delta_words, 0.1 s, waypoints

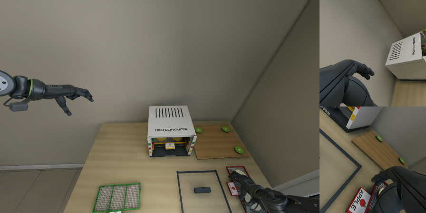R 376 671 157, 0 100 0, -3 0 100, 77, tips 12 -5 105, 20 85 106, 5 85 105, -8 34 56, -18 33 50. L -312 296 335, 15 98 15, -68 21 -70, 77, tips 13 6 104, 20 -84 105, 5 -84 105, -8 -33 55, -18 -33 50. Base. Camera 718, 0 67 75, 100 0 0

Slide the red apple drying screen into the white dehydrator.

R left 1 down 23 cw 1 close 8t500502500i501500500m500499500r499500500l500500499 L right 0 tipaway 0 open 1t500501500i500499500m500500500r500500499l500500500 B500500500
